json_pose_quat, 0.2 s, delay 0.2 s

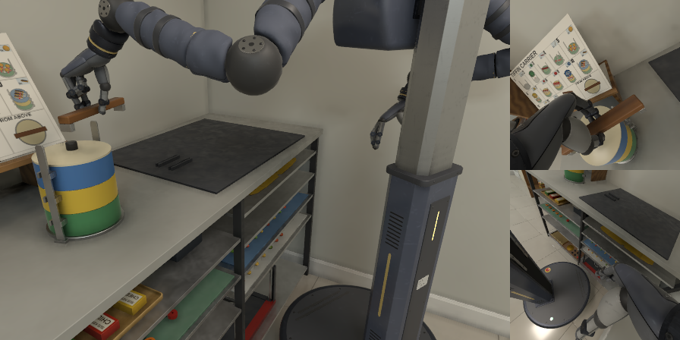R 118 -201 879, -38 7 -92, 63 74 -21, 96, tips 15 -12 123, 21 106 124, 4 106 125, -13 107 122, -28 104 102. L 292 662 1066, 0 -1 -100, -73 -69 1, 22, tips 15 -28 124, 24 -64 126, 7 -64 125, -10 -43 56, -22 -42 51. Base. Camera -576 800 1253, 77 -51 -39, -55 -84 0
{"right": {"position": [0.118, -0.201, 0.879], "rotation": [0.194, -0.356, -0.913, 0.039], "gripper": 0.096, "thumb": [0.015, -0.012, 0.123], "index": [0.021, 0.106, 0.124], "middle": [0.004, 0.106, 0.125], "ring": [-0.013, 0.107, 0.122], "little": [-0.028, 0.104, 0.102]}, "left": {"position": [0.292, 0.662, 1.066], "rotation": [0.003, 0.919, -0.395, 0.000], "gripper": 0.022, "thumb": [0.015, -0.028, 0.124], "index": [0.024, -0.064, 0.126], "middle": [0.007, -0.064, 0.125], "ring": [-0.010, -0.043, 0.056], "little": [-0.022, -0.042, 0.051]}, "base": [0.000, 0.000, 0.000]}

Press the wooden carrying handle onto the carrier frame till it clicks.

{"left": {"position": [0.278, 0.723, 1.063], "rotation": [0.004, 0.927, -0.375, 0.001], "gripper": 0.007, "thumb": [0.016, -0.048, 0.117], "index": [0.022, -0.053, 0.122], "middle": [0.006, -0.054, 0.121]}}
